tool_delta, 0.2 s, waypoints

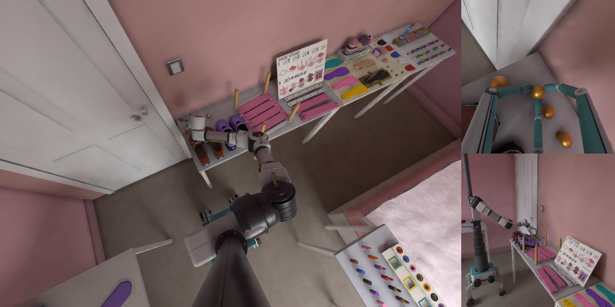R -292 1133 681, -36 79 50, 61 -21 77, 25, tips 0 -19 198, 16 10 199, -16 9 199. Base. Camera 1170, 0 93 36, 100 0 0

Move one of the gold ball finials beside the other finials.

R497499503501500500486t500511497i484490494m516492494 B500499500
